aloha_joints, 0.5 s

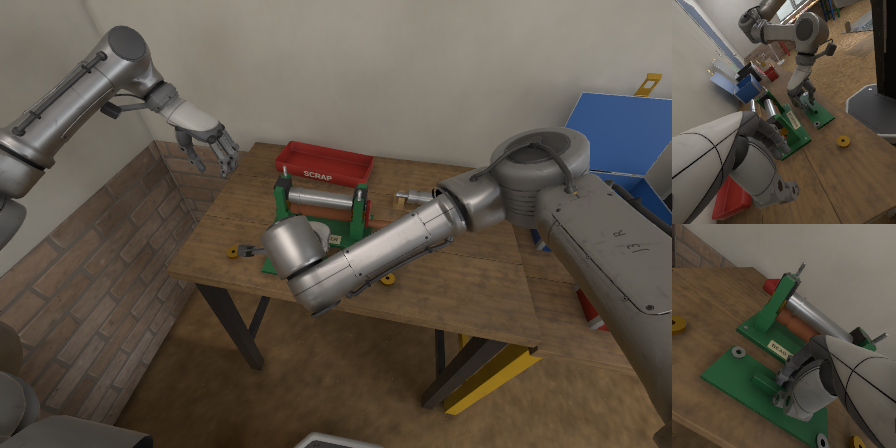R joints 85 14 -100 114 41 -91 129, 504 136 25, 2 1 -100, 100 -4 2, 5, tips 17 38 134, 26 60 136, 7 60 135, -11 47 60. L joints 48 64 -25 88 109 -94 -60, 624 378 161, 0 0 -100, 3 100 0, 41, tips 14 -22 134, 24 -80 135, 7 -80 135, -11 -80 132. Torso joints 674. Base. Head 9 47. Camera 135 16 572, 66 11 -74, 16 -99 0
[0.836, 1.110, -0.434, 1.538, 1.902, -1.633, -1.046, 0.40, 0.014, -0.022, 0.134, 0.024, -0.080, 0.135, 0.007, -0.080, 0.135, -0.011, -0.080, 0.132, 1.482, 0.247, -1.746, 1.988, 0.710, -1.582, 2.247, 0.05, 0.017, 0.038, 0.134, 0.026, 0.060, 0.136, 0.007, 0.060, 0.135, -0.011, 0.047, 0.060, 0.674, 0.000, 0.000, 0.000, 0.164, 0.828]

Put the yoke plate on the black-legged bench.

[0.882, 1.072, -0.448, 1.620, 1.893, -1.614, -0.924, 0.41, 0.014, -0.022, 0.134, 0.024, -0.080, 0.135, 0.007, -0.080, 0.135, -0.011, -0.080, 0.132, 1.480, 0.248, -1.745, 1.991, 0.705, -1.587, 2.255, 0.07, 0.017, 0.037, 0.134, 0.026, 0.060, 0.136, 0.008, 0.062, 0.135, -0.011, 0.047, 0.060, 0.675, 0.000, 0.000, 0.000, 0.164, 0.828]
